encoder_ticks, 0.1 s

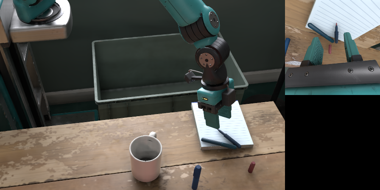R joints 34 59 84 10 21 13, 694 -461 76, 14 -28 -95, 79 61 -7, 45. Torso joints 679. Camera 413 -1017 743, 9 71 -70, 99 -14 -1
2432,2719,3003,2158,2284,2196,45,679

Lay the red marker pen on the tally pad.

2430,2721,2998,2144,2291,2279,45,679
